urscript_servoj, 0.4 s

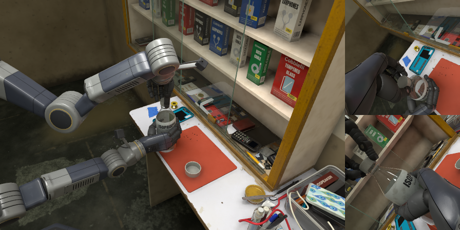R joints -85 28 84 72 161 -19 -101, 593 28 102, 73 68 7, 68 -73 8, 32, tips 16 24 122, 20 75 124, 5 69 122, -12 71 120, -27 80 108. L joints -40 70 12 49 -54 -116 77, 575 8 207, 0 -1 -100, -39 -92 0, 22, tips 16 -28 124, 22 -65 126, 4 -66 125, -13 -59 122, -28 -61 109. Torso joints 497. Camera 263 -586 699, 38 67 -63, 87 -49 0
servoj([-1.4898, 0.4932, 1.4602, 1.2622, 2.8120, -0.3330, -1.7679]) # right
rq_move(169) # right
set_thumb([0.016, 0.024, 0.122]) # right
set_index([0.020, 0.075, 0.124]) # right
set_middle([0.005, 0.069, 0.122]) # right
set_ring([-0.012, 0.071, 0.120]) # right
set_little([-0.027, 0.080, 0.108]) # right
servoj([-0.6918, 1.2200, 0.2133, 0.8618, -0.9486, -2.0170, 1.3434]) # left
rq_move(196) # left
set_thumb([0.016, -0.028, 0.124]) # left
set_index([0.022, -0.065, 0.126]) # left
set_middle([0.004, -0.066, 0.125]) # left
set_ring([-0.013, -0.059, 0.122]) # left
set_little([-0.028, -0.061, 0.109]) # left
set_torso([0.497])

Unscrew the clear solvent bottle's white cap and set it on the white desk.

servoj([-1.5017, 0.5772, 1.5501, 1.2441, 2.7580, -0.3731, -1.8052]) # right
rq_move(209) # right
set_thumb([0.016, 0.061, 0.109]) # right
set_index([0.021, 0.054, 0.121]) # right
set_middle([0.005, 0.060, 0.118]) # right
set_ring([-0.011, 0.067, 0.119]) # right
set_little([-0.026, 0.075, 0.109]) # right
servoj([-0.7510, 1.3811, 0.5452, 0.6067, -1.2592, -2.0143, 1.6165]) # left
rq_move(236) # left
set_thumb([0.018, -0.051, 0.117]) # left
set_index([0.021, -0.051, 0.121]) # left
set_middle([0.004, -0.060, 0.123]) # left
set_ring([-0.013, -0.060, 0.122]) # left
